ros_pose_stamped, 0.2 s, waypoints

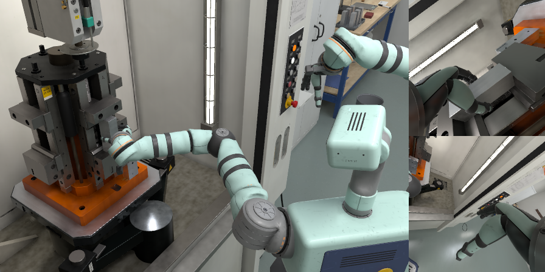R 280 27 476, 0 0 -100, 100 0 0, 81, tips 13 -10 103, 18 89 104, 3 90 105. L 516 601 255, 68 68 -25, -70 71 3, 51, tips 13 -7 105, 18 -71 105, 4 -71 105. Camera -648 480 1009, 82 -14 -56, -17 -99 0
right_pose: {position: {x: 0.2801, y: 0.0271, z: 0.4758}, orientation: {x: -0.707, y: -0.707, z: 0.001, w: 0.001}}
right_gripper: {position: 0.0806}
right_thumb: {thumb_x: 0.0126, thumb_y: -0.0103, thumb_z: 0.1033}
right_index: {index_x: 0.0178, index_y: 0.0890, index_z: 0.1043}
right_middle: {middle_x: 0.0034, middle_y: 0.0896, middle_z: 0.1053}
left_pose: {position: {x: 0.5161, y: 0.6011, z: 0.2549}, orientation: {x: -0.291, y: 0.735, z: 0.243, w: 0.562}}
left_gripper: {position: 0.0515}
left_thumb: {thumb_x: 0.0131, thumb_y: -0.0071, thumb_z: 0.1045}
left_index: {index_x: 0.0179, index_y: -0.0711, index_z: 0.1054}
left_middle: {middle_x: 0.0039, middle_y: -0.0712, middle_z: 0.1050}

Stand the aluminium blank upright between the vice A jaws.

right_pose: {position: {x: 0.2800, y: 0.0271, z: 0.4759}, orientation: {x: -0.707, y: -0.707, z: 0.000, w: 0.001}}
left_pose: {position: {x: 0.5092, y: 0.5949, z: 0.2573}, orientation: {x: -0.292, y: 0.735, z: 0.243, w: 0.562}}
left_gripper: {position: 0.0518}
left_thumb: {thumb_x: 0.0134, thumb_y: -0.0064, thumb_z: 0.1045}
left_index: {index_x: 0.0174, index_y: -0.0710, index_z: 0.1054}
left_middle: {middle_x: 0.0040, middle_y: -0.0714, middle_z: 0.1050}
